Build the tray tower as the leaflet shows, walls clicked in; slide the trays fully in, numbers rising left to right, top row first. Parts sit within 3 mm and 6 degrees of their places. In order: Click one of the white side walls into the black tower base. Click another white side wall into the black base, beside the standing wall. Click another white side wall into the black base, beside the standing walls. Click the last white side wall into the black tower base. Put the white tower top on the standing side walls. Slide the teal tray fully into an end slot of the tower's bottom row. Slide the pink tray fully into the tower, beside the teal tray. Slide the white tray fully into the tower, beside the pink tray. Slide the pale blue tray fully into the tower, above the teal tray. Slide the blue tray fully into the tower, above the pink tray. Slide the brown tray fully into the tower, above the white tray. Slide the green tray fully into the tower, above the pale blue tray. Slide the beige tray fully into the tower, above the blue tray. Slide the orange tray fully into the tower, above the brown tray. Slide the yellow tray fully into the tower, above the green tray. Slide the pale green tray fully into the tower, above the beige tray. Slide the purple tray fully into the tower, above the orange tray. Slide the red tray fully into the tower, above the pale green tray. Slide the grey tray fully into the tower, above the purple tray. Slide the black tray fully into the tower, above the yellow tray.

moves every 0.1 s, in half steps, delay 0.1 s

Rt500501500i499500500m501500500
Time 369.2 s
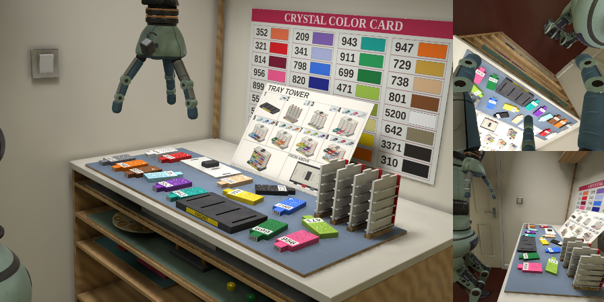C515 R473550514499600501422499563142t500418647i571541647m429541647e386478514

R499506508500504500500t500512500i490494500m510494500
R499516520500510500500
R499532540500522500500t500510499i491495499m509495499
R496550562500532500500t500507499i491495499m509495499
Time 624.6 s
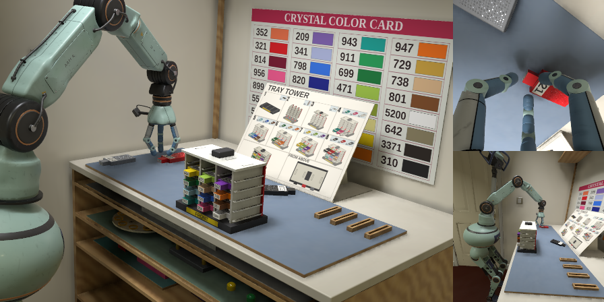C515 R453620685500600500576500565037t500474647i523513647m477513647e421510619

R495514493500496500500
R495522493500496500500
R495526493500496500500
R496524497
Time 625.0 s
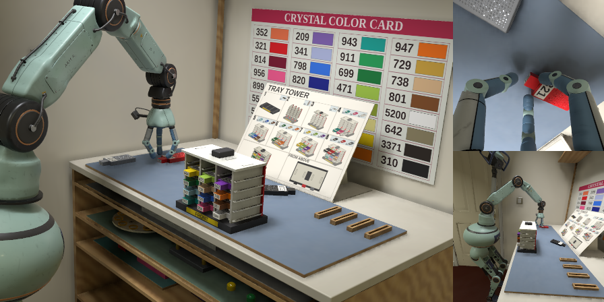C515 R453622684500600500574500567037t500474647i523513647m477513647e421510619

R498516500
hold
hold
hold
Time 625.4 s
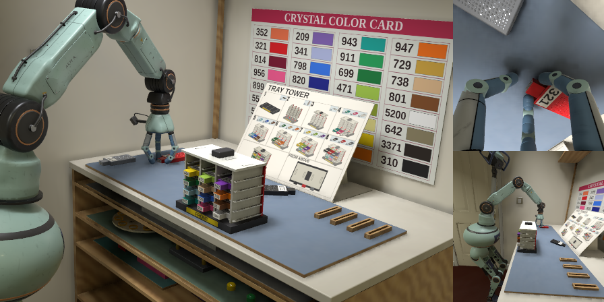C515 R452626684500600500574500568037t500474647i523513647m477513647e421511620

R500502500
R500504500
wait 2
R504504503t500512500i490494500m511494500
R506502503
R505504505t500514500i490494500m511494500
R503504504t500504497i491496495m509496495
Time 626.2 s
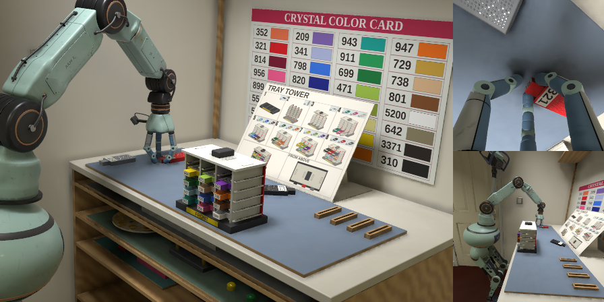C515 R453626684500600500574500568022t500483647i518508648m482508648e422512620

Rt500508493i481492488m518492488
Rt500512490i476490483m524489483
R500502500i475490484m525490484
hold
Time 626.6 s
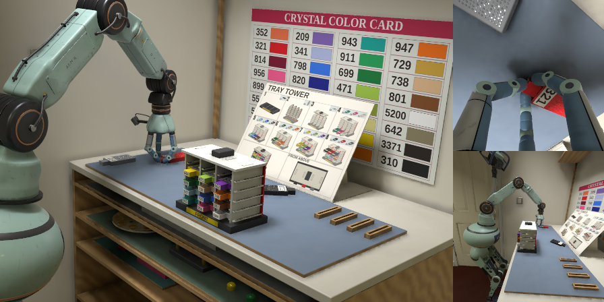C515 R453626684500600500574500568014t500489642i517504645m483504645e422512621

Ri476492485m525492485
hold
Rt500508495
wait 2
Ri475493486
R500494500
R500484498
R501472490m525493485
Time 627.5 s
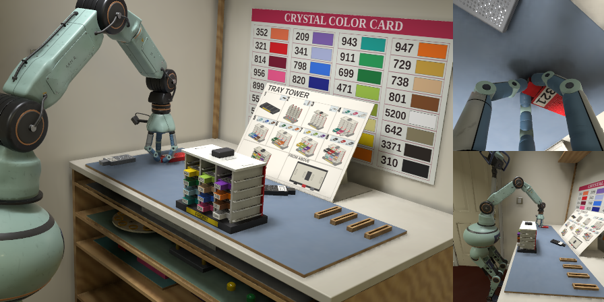C515 R453625684500600500574500568014t500489642i517504645m483504645e422512621

R503462476
R508452453500498500500i475493485
R512446429500496500500t500507496
R514442407500494498500
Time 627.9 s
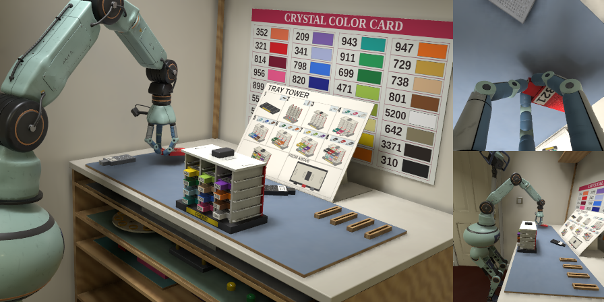C515 R454617677500600501573499568014t500490641i517504645m483504645e420505615

R517442391500494498500m526493484
R517442385500494498500
R518442383500494500500
R518444383500494500500
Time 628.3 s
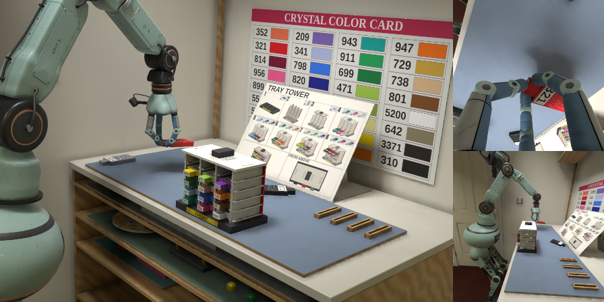C515 R458604653502600503570497572014t500490641i517504645m483504645e416492597

R518446381i474494485
R518450381498502498500
R518454379498508498500
R520460378500514500500t500507497
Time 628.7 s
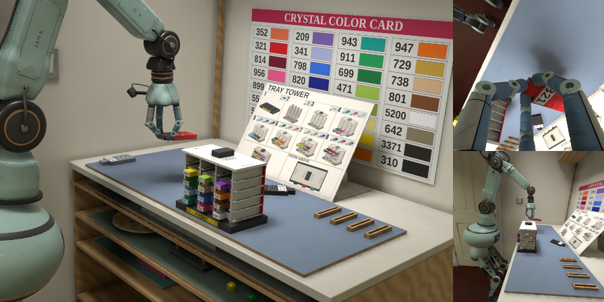C515 R461592628502600504569496572014t500490641i517504645m483504645e406482578

R523462374500518500500
R523464376500520498500
R520464378498520498500
R521464376498520500500
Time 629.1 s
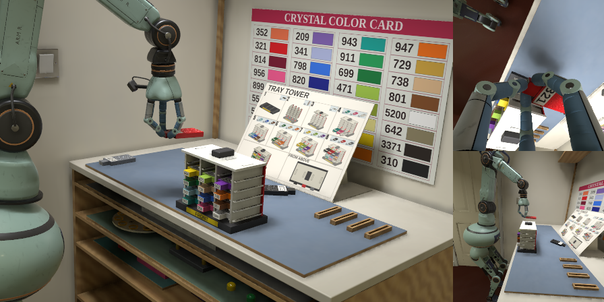C515 R465584601503600506578494562014t500490642i517504645m483504645e395479567

R521464376500520500500
R520466378500520500500m527494484
R520470380498518500500
R517490385498504498500
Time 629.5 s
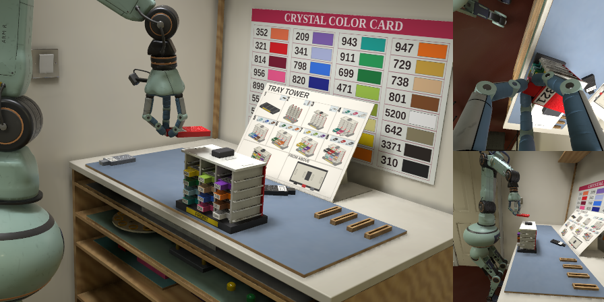C515 R469576574504600507586493550014t500490642i517504645m483504645e387478566

R514516397498488498500
R509548416499472496500
R507570436499462494500
R506572458497466496500
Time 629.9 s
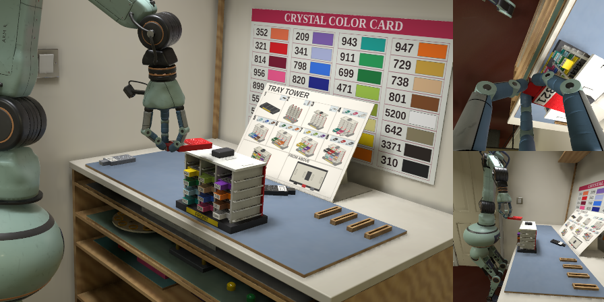C515 R472582554506599509579490560014t500490642i517504645m483505645e392478568

R505562476497474496500
R505542491498484498500i473494485
R502522498t500506497
R502510500i473494484
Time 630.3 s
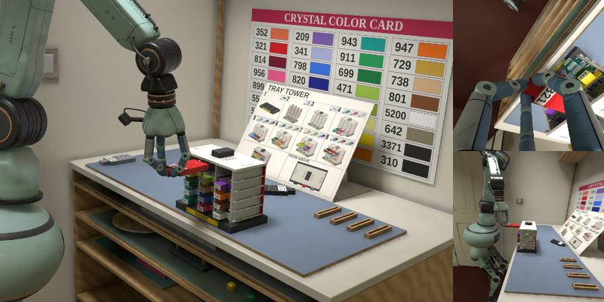C515 R473594549507599509568489572014t500490642i517505645m483505645e401479565

hold
hold
hold
R502500502
R506502503
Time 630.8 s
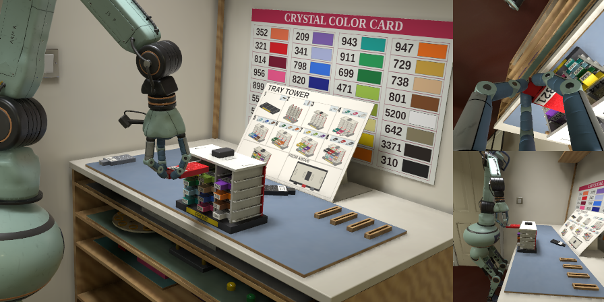C515 R473594549507599509568489572014t500490642i517505645m483505645e402480565

R509504505
R509504505
R510500503500498498500
R512500502m528494483
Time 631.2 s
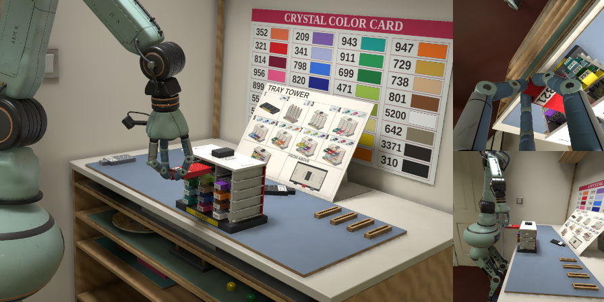C515 R475595550507599509568489573014t500490642i517505645m483505645e403480565

R512500500t500505497
R512500500i472494483
R510500501502502500500
R505500507
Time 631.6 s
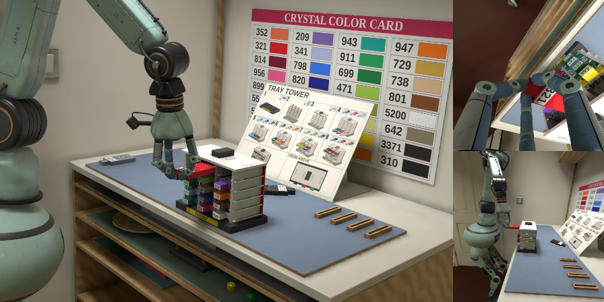C515 R477595550507599509567488573014t500490642i517504645m483505645e405480565

R501500510500504500500i473495484
R499498508t500505498m527493483
Ri472495483
Rm528493483
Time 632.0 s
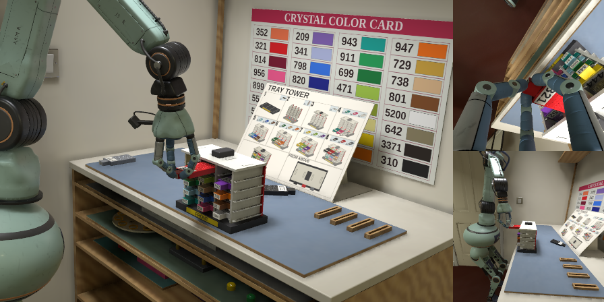C515 R477595552507599509569488571014t500490642i517505645m483505645e405480565

hold
hold
R501500504500502500500
R505500511500504500500
R507502521500508500500
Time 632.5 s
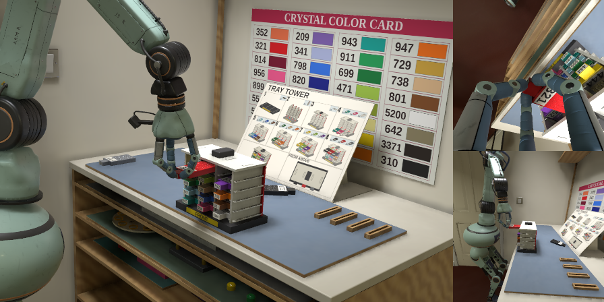C515 R478595552507599509569488571014t500490642i517505645m483505645e405480565

R512502530500512500500
R522502533500510498500
R530502534503504496500
R529502528t500504498
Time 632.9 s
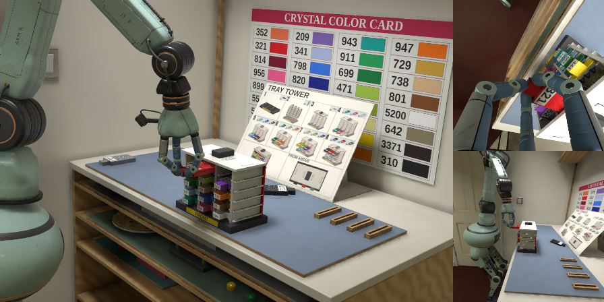C515 R481595558508599508574489566014t500490642i517505645m483505645e407481566

R521502521502500498500
R511500512
hold
hold
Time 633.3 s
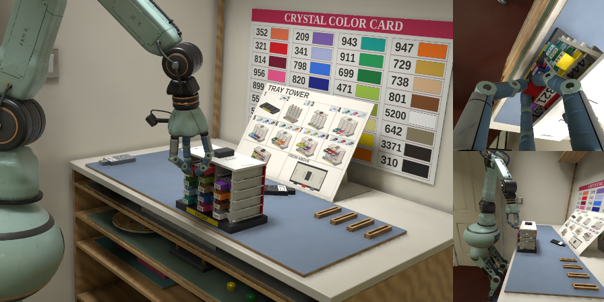C515 R485596563509599509574487566014t500490642i517505645m483505645e410481566

R500500500
Rt500503498i475494486m524493486
R504500503t500501499i489498495m511498495
R505500505t500499500i501500500m500501500
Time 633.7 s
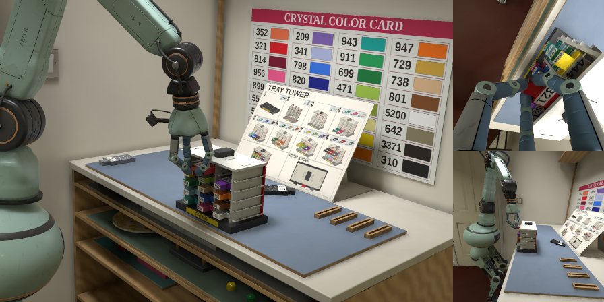C515 R486596563510599509574487566014t500489642i517505645m483504645e410481566

R505500505t500498500i502502500m498502500
R505500505t500495501i503502500m497502500
Rt500490502i505505500m495505500
R502500502t500489503i505507501m496507501
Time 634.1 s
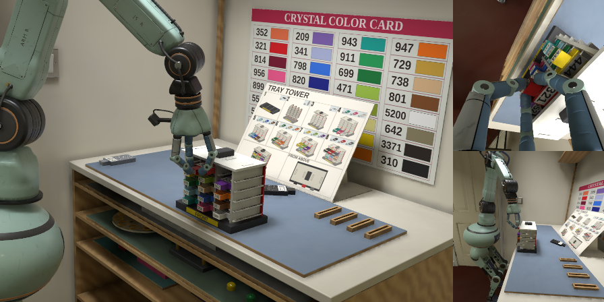C515 R487596564510599509574487566022t500486643i520507645m480507645e411482566

R493502491502500498500t500491503i502505501m498505501
R483504480503500496500
R477502473503500496500t500497501m500501500
R481500473503500496500t500498501i500501501
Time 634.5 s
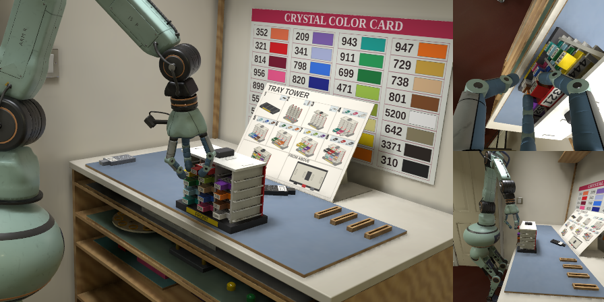C515 R485596561511599511574484566035t500475646i523512646m477512646e409481566

R488502482m500501500
R495502493
R498500498500500500500
hold
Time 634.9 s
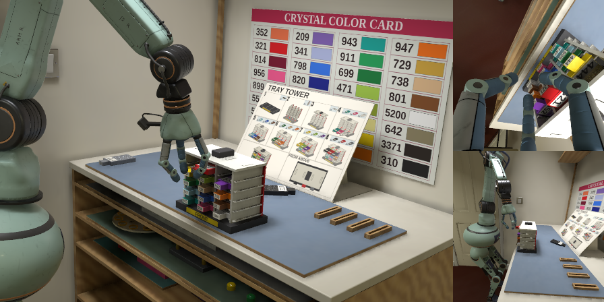C515 R482596558513599512574483565037t500474647i523513647m477513646e407481565

hold
R511500491502500498500
R520500485
R523502493
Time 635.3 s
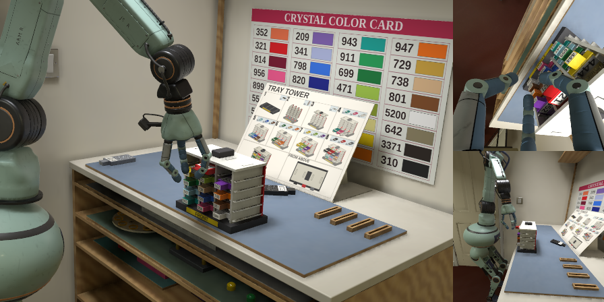C515 R484596557514598513574481565037t500474647i523513647m477513646e408481565

R523502507
R522500515
R520500517
R515500512
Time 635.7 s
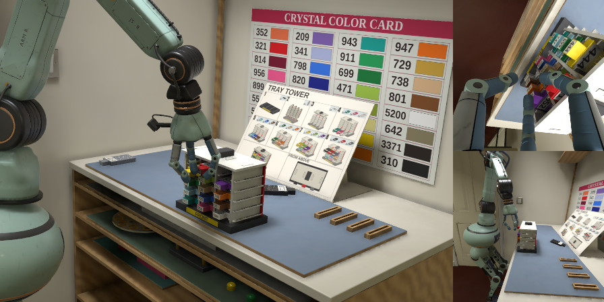C515 R489597558513598513574482565037t500474647i523513647m477513646e412482564

R509500507
hold
R502500502
Ri500501500
hold
R500500500i500502500
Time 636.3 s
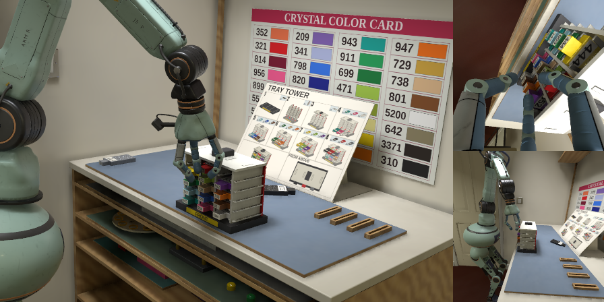C515 R490597560514598513574481565036t500474647i523512647m477513646e413482565

R494498499500502500500
R484498500500504500500i500503500
R468498512500508502500i500501500
R453500532499512504500
R438506558501520506500
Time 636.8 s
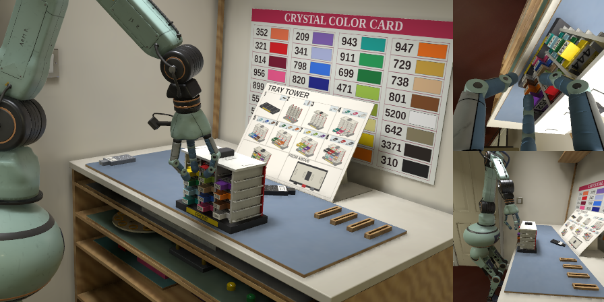C515 R487596560513598512576482563037t500474647i523514647m477513646e410481565

R427510581501524506500i500499500
R423512595499522506500
R422514601499516508500
R423516605499506506500
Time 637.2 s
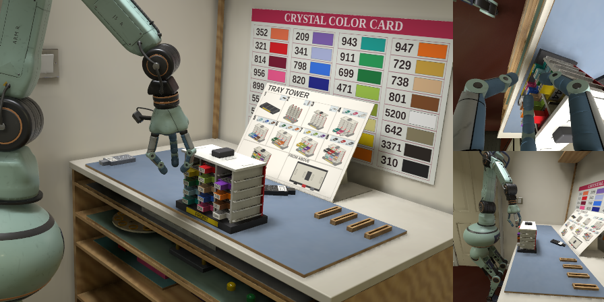C515 R472598577511599509585485550037t500474647i523513647m477513646e398479567

R427516605497498506500
R427518607497494506500
R427520607497490506500
R427520607499488504500
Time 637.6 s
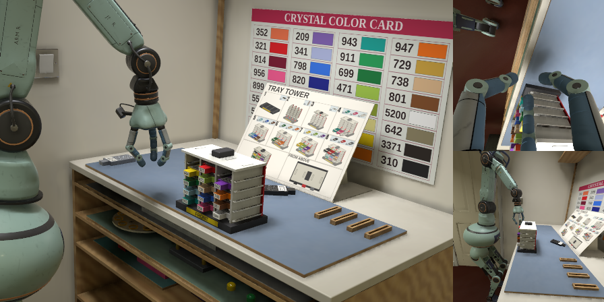C515 R456602599508600506586490549037t500474647i523513647m477513646e395479567

R429518608499488504500
R427520609499488506500
R429520610499488506500
R431520608499490506500
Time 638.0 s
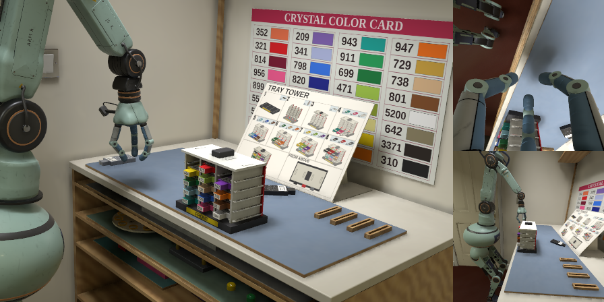C515 R440606622505600503582494557037t500474647i523513647m477513646e399480573

R429522610499490504500
R429522610499490504500
R431522610499490506500
R436524604499492506500
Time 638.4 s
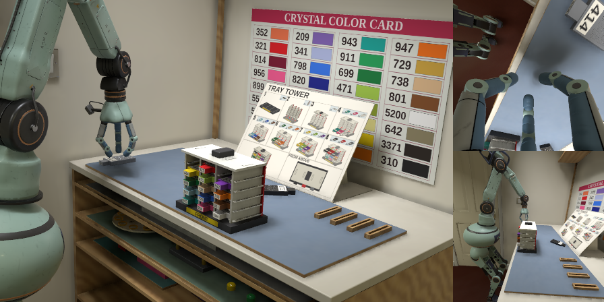C515 R425610646503600501578497563037t500474647i523513647m477513646e403484588

R439526597499492504500
R451528576500492502500
R464528556502494502500
R482524530
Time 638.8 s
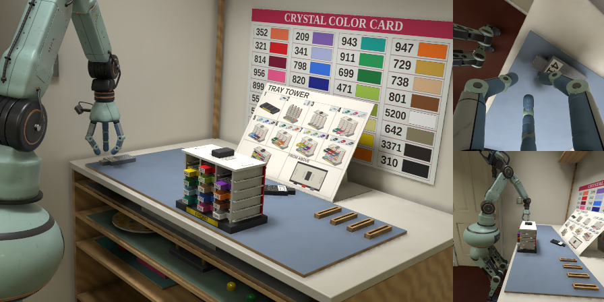C515 R413616666501600499574499567036t500474647i523513647m477513646e402492604

R494518511
R497510504
hold
R500500500
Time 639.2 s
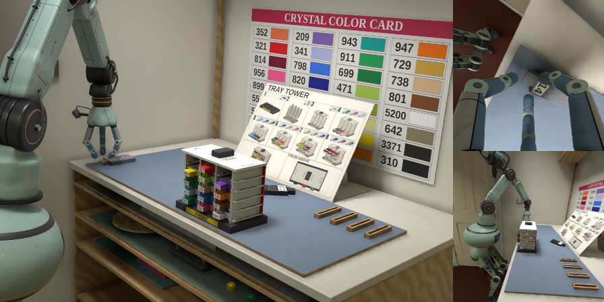C515 R410620670500600500573499568036t500474647i523513647m477513646e402494609

hold
hold
R498506498
R495514495
R495522493498502502500
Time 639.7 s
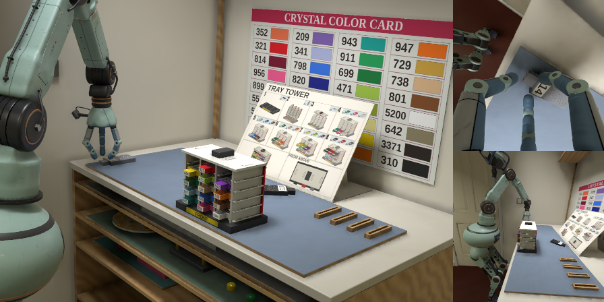C515 R410621670500600501573499568036t500474647i523513647m477513646e402494609

R495526495
R496522497
R498514498
R500508500
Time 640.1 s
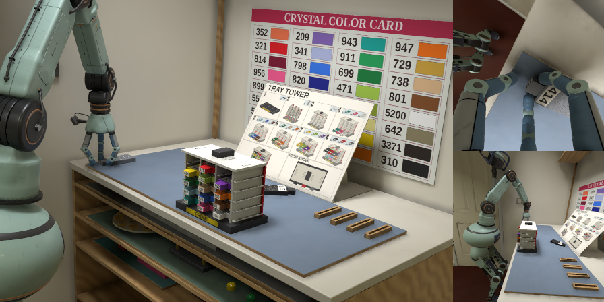C515 R409625669500600500574501567036t500474647i523513647m477513646e403496612

hold
hold
R504502503t500512500i490494500m510495500
R505500505
R505502505t500514499i489494500m510494500
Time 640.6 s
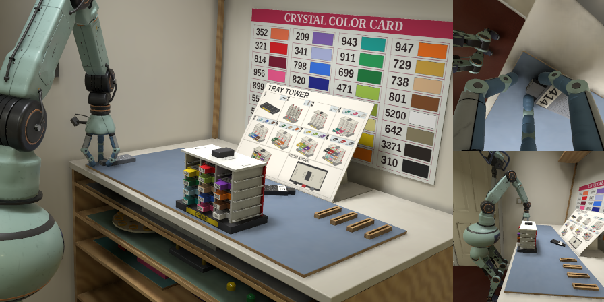C515 R409626669499600499574501567034t500474647i521512647m479512646e403497612

R505502505t500502497i494498496m505498497
Rt500506494i485494490m515494491
Rt500512491i476490483m524490484
Rt500513492i475489483m525489484
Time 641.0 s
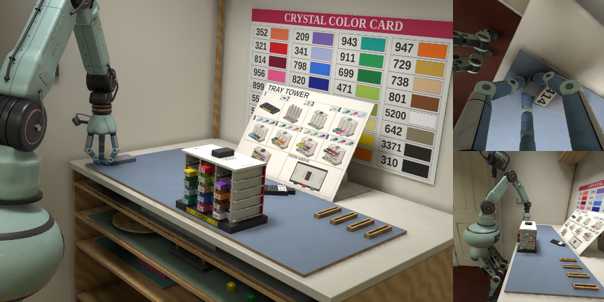C515 R410626670500600500574501567018t500486644i517506646m482507646e403497613

Rt500509495i475491485m524491485
hold
hold
Rm524492486
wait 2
Ri475492486
R500494500
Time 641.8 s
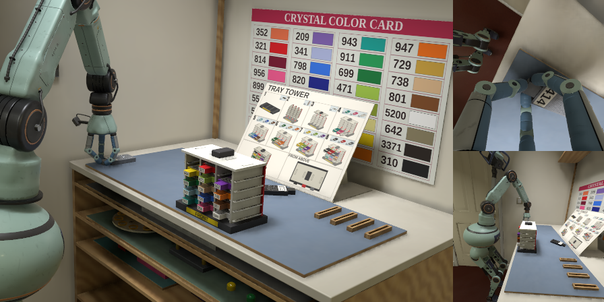C515 R410626670500600500574500567014t500490642i517504645m483505645e403497613

R500484498
R506472489i475492485
R516462474
R535456450502498498500m525492486
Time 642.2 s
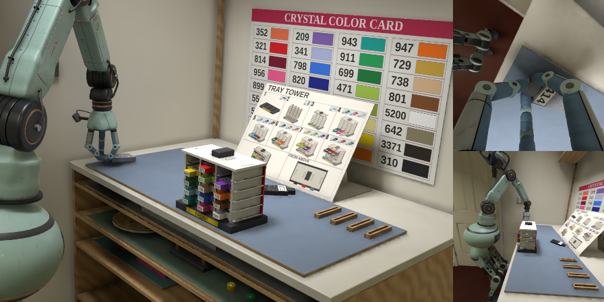C515 R411621668500600500574501567014t500490641i517504645m483505645e403495610

R550456428
R563458408500498498500t500507496
R570460396i474493485
R573460395500496498500m525493485
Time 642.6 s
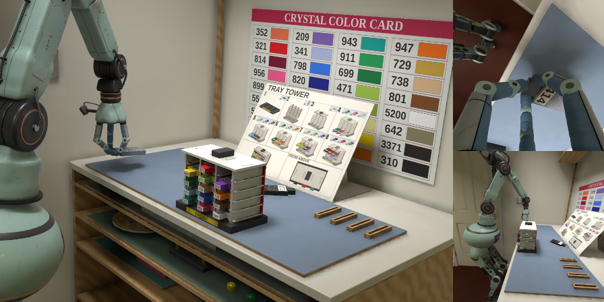C515 R422612651500600501573499568014t500490641i517504645m483505645e404487594

R573460391
R573460391498496498500
R573460391498496498500
R573458391498494498500
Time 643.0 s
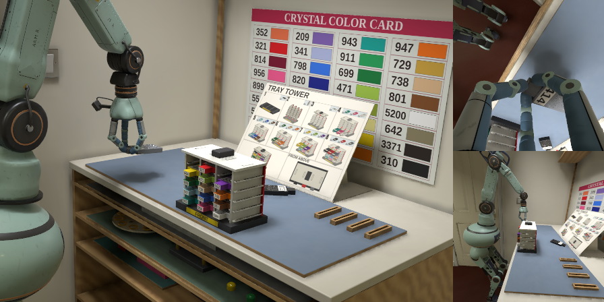C515 R438603627501600503571497571014t500490641i517505645m483505645e401481576

R571458392499492496500
R569454390499488496500
R565452390497482496500
R565450388497476496500
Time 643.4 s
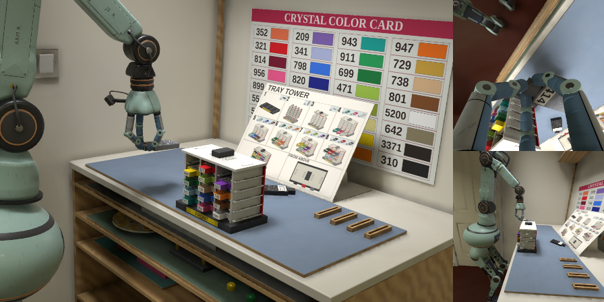C515 R453593603502600505565495576014t500490641i517505645m483505645e392478566

R565450390497472496500
R563448389497472496500
R563448387497472496500m526493485
R563450387498474498500
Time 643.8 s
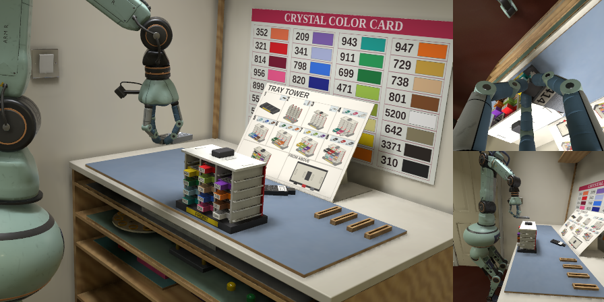C515 R466582579504600506548493587014t500490641i517505645m483505645e387478566

R561458389498478498500i473493484
R553482392498494498500t500506497
R540512396500514498500
R529546403502534498500
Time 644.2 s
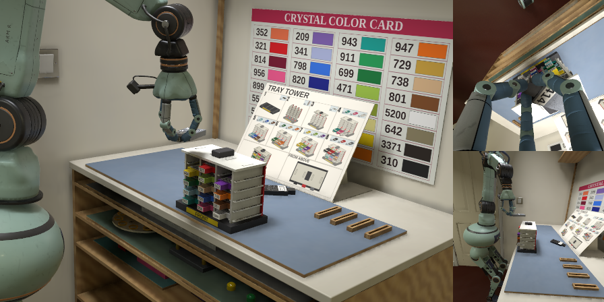C515 R478576556505600507540491591014t500490641i517505645m483505645e395479567

R521568418504546499500i473494484
R514572439502542500500
R511562461502530500500
R508542483500518500500m526494485
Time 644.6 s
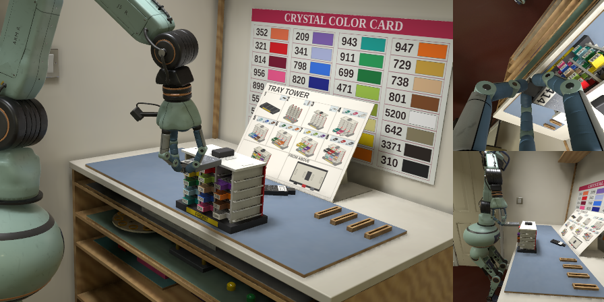C515 R481590540507599509564489576014t500490641i517505645m483505645e407481563

R505524495
R502512500
hold
R500500500
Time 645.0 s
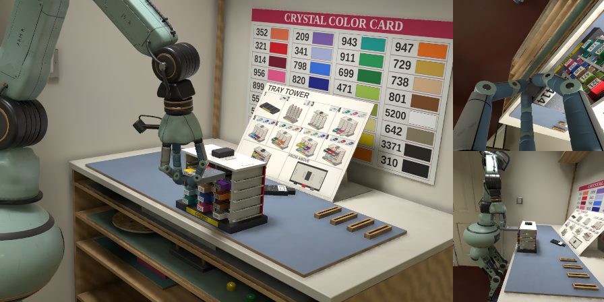C515 R482594539507599508568489572014t500490641i517505645m483505645e412482561

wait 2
R504500503
R507502505
R509502507m527494484
R509502505
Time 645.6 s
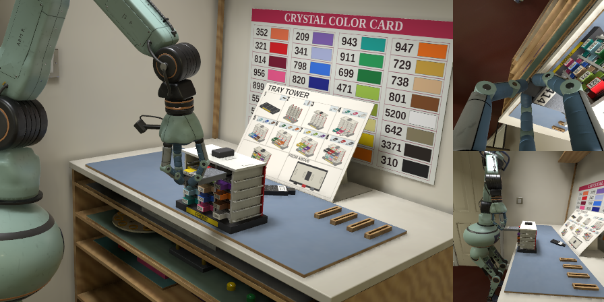C515 R483595539507599508568489573014t500490641i517505645m483505645e412482561

R510502501
R512500502i472494483
R512498502
R512500502t500505498
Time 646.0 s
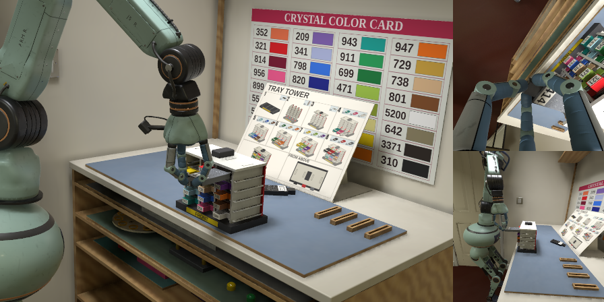C515 R485595540507599508568489573014t500490641i517505645m483506645e414483561

R507500505500502498500
R503500508500504498500
R499500508m527493484
hold
